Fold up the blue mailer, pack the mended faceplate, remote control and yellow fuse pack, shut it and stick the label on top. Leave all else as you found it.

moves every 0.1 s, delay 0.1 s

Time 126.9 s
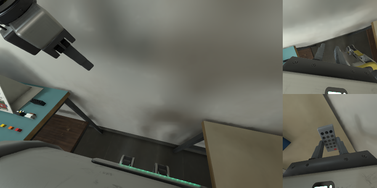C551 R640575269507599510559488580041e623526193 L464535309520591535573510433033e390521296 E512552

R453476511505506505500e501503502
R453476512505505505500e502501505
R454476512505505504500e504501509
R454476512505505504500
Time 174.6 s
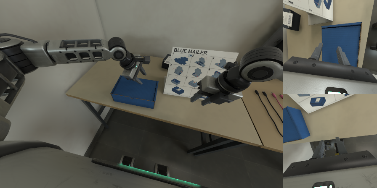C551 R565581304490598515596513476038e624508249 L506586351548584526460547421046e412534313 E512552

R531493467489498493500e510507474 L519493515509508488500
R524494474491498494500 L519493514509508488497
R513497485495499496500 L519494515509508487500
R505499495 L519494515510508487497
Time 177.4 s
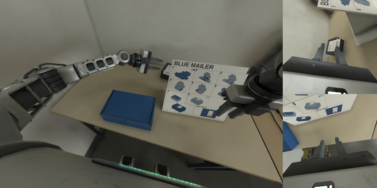C551 R577578291500600500598500478034e627510240 L529577368590534526477589461033e421554312 E512552

hold
hold
hold
L504508502
L509517504
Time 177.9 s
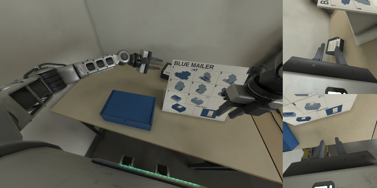C551 R577578291500600500598500478034e627510240 L530578369590534526477589461033e422555312 E512552

L514525506
L516529509
L516531509
L515529508
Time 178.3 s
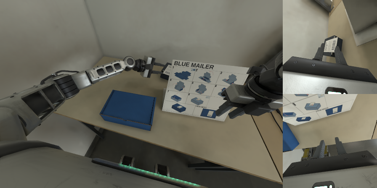C551 R577578291500600500598500478034e627510240 L536590372590534526477589461033e433563310 E512552

L513524506
L510518505
L505510503
hold
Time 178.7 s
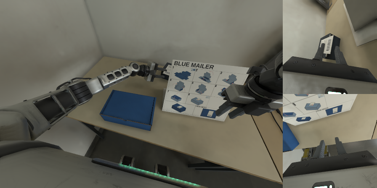C551 R577578291500600500598500478034e627510240 L540598374590534526477589461033e440568309 E512552

hold
hold
L508503503
L515505505500501500500
L517506505
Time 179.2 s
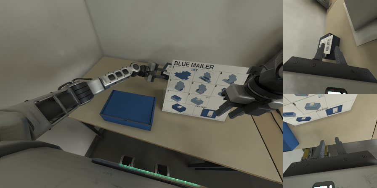C551 R577578291500600500598500478034e627510240 L543599375590534526477589461033e446568309 E512552

L514506504500500500497
L513505504
L511504504500500501470
L507501502
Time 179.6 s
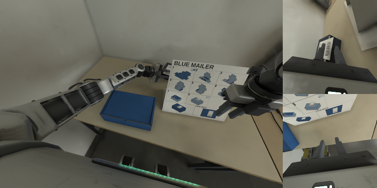C551 R577578291500600500598500478034e627510240 L548601376591534525477589461030e453568309 E512552

L503499501
hold
L502508500
L502501500e498494504
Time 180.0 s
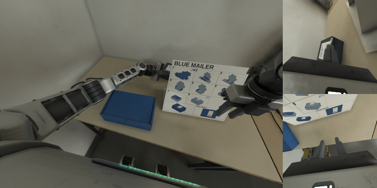C551 R577578291500600500598500478034e627510240 L550599377591533526478590463000e454567309 E512552

L502494500
L502486500
L501478499
L499474499
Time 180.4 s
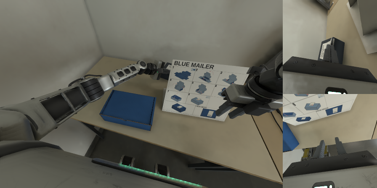C551 R577578291500600500598500478034e627510240 L550595377590535525476589462000e451563312 E512552

R498500502 L496470500
R486500509 L484471495501498499500e468484507
R472500518 L470475488502496499500e451484504
R464499524 L460481483503496499500e444483499
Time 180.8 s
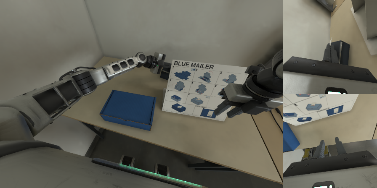C551 R573578293500600500598500478034e623507248 L545583375590534528478590462000e437557315 E512552

R462499525 L457484481504495498500e443480494
R462499525 L458487480503495498500e448476491
R462499525 L461490479503496498500e454480487
R464499524 L466493476503496498500e461503478
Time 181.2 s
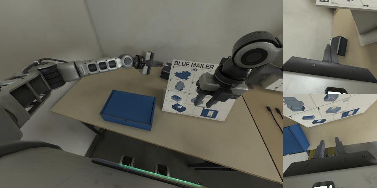C551 R557578304500600500598500478034e612502267 L527576368588531536482592465000e415547311 E512552

R465500523 L470497473503496499500e466524469
R465500524 L470499471503495499500
R462499526 L470503467504494498500
R459499528 L471506462504494498500
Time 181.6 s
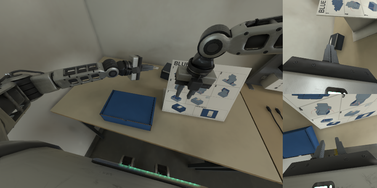C551 R543578314500600500598500478034e602501277 L515575357586528543486594468000e403556300 E512552

R457499528501501500500 L474509460504495498500
R458499528e457503523 L477511459504495498500
R459500528e455505520 L480513459504495499500
R458499528e454509518 L482514461504495499500
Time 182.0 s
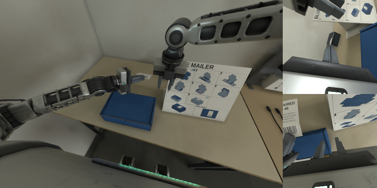C551 R522577328500600500597500477034e579504291 L502579338582522552492596473000e392569273 E512552

R459499528e455510514 L486512469503496499500
R462500527e454511511 L490509477502497499500
R465500525 L495505488
R469499521
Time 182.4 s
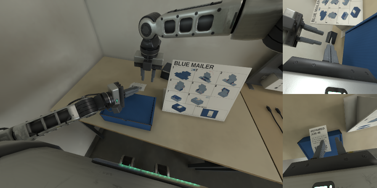C551 R505577339500600500597500477034e559509297 L496583325580519557494597476000e390573258 E512552

R482499513
hold
R501500501
hold
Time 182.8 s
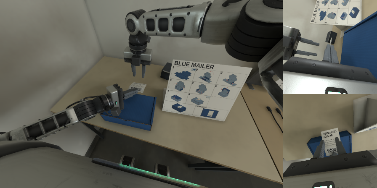C551 R498576344500600500597500477034e552511297 L496583325580519558494597476000e390573257 E512552

B498500500
B490500500
B475500500
B461500500
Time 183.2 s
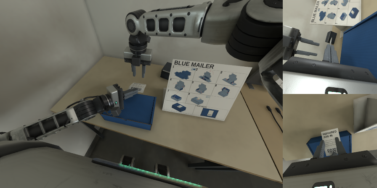C551 R498577344500600500597500477034e552511294 L496583325580519557494597476000e389572255 E512552

B456500500
B460500500
B473500500
hold
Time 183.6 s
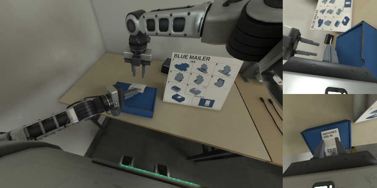C551 R498576344500600501597500477034e552511297 L496583325580519558494597477000e389573257 E512552

hold
hold
hold
hold
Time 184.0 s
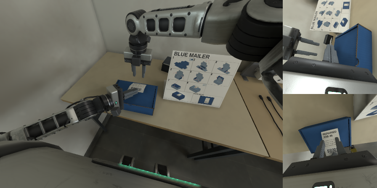C551 R498577344500600500597500477034e552511297 L496583325580519558494597476000e390573257 E512552

hold
R500508500 L500508500497500501500
R500515499 L501516499494500501500
R501518499 L501519499493500501500
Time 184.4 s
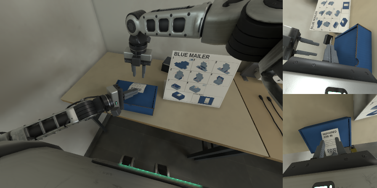C551 R498578344500600500597500477034e552512297 L496584325580520557494597475000e390572258 E512552

R501517500500501500500 L501519499492501502500
R501517500 L500517499492500502500
R500517500 L500514500493500502500
R500519499 L500513499494500502500
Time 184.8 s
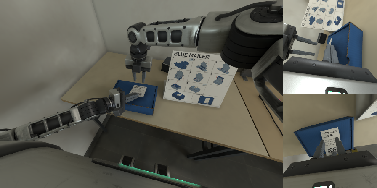C551 R499586344500600500597500476034e553517298 L496593324579529554491592463000e390572261 E512552

R500521500 L499511500495500501500
R500522500 L500507500
R500521500e495509501 L500502501499500500500
R500517500 L500500500
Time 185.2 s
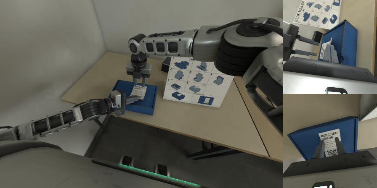C551 R499596343500600500597500476034e551522298 L496597325579533552490590457000e390572262 E512552

R500513500
R500511500
R500509500 L500500500500500500510
R500507500 L500499500
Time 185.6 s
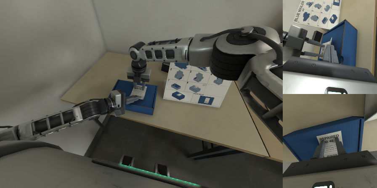C551 R498600344500600500597500477034e551524299 L496596325579534552490590457000e390571263 E512552

L499499499
L494499496498500501500
L489498493496500501500
L485496494495500502500
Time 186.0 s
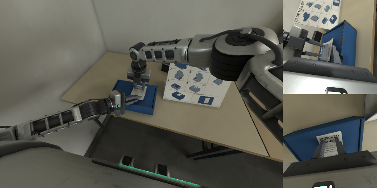C551 R498600344500600501597500476034e551524299 L495596323578535551489589456010e387568262 E512552

R500505500 L480495498496499503511
R500498498 L473492508498498506500
R499491495 L467489516499497510514
R497489485 L462485521500497512500
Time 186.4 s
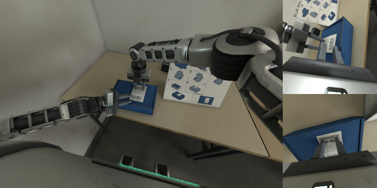C551 R499600343500600500597500477034e551524299 L486593323575542551485586451021e382558263 E512552

R495494475 L459483523500496513511
R495503479 L457484524500496513500
R497510489 L456484524500496513510
R499511496 L457484523500496513500
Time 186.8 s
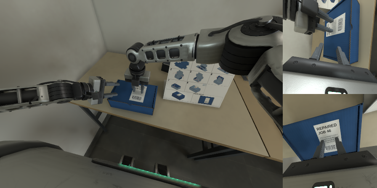C551 R497599335500600501597500476034e555521298 L466586334562557555470581450054e375527267 E512552

R499508498e497501500 L460485522500496512506
R500497498 L467488518500497510500
R499490495 L475491514500498508500
R496489485 L486495508
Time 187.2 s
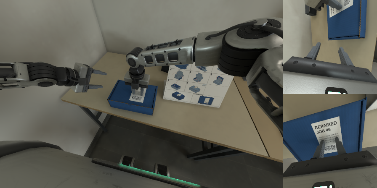C551 R496600333500600500597500477034e555519298 L450580343549566557459575448060e377510267 E512552

R494494475 L496498503500499501500
R495503479
R498510489 L500500500
R499512496
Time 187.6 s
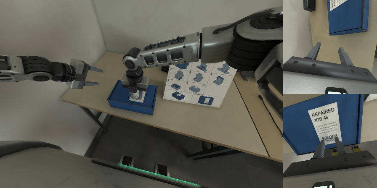C551 R494599326500600501597500477034e556518298 L448579344546567558459574448060e377509268 E512552

R499508499
R500495500
R501484499500500500504e503486498
R508473499
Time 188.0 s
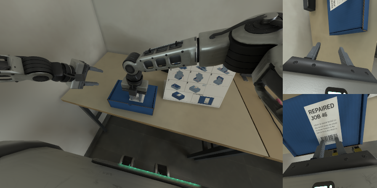C551 R494599325500600500597500476034e556516298 L448579344546567558459574448060e377509267 E512552

R518468496499500500509
R529467494
R537468492500500500508
R540470491e539477486
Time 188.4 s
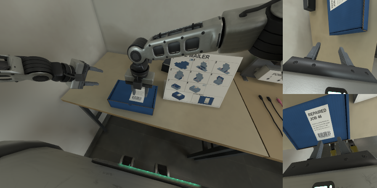C551 R504586323500600500597500477055e569507295 L448579344547567558459574448060e377509267 E512552

R537472492500500500505e536479484
R531477493
R523483495
R513491497
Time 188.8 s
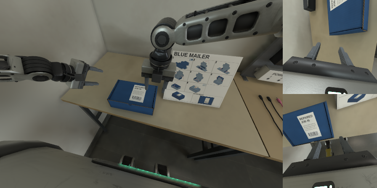C551 R518574319499600501597501477060e582500288 L448579344547567558458574448060e377509267 E512552

R504497499
hold
hold
hold
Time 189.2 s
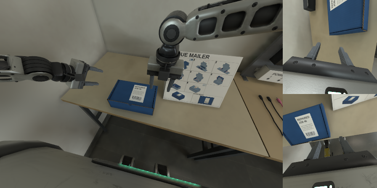C551 R521573319500600500597500476060e583499288 L448579344546567558459574448060e377509267 E512552

hold
hold
R500500501 L501500501
hold
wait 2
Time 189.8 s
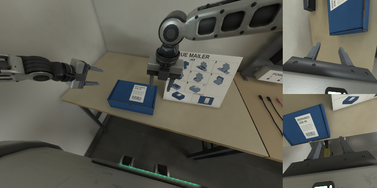C551 R521573319500600500597500476060e583499288 L448579344546567558458574448060e377509268 E512552

hold
hold
hold
hold
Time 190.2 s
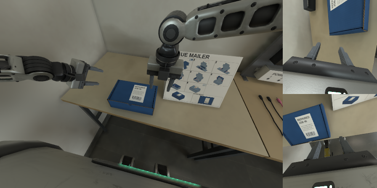C551 R520573319500600500597500476060e583499288 L448579344546567558458574448060e377509268 E512552

hold
hold
hold
hold
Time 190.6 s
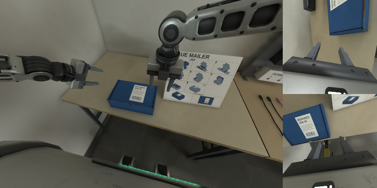C551 R520573319500600500597500476060e583499288 L448579344546567558459574448060e377509268 E512552

done
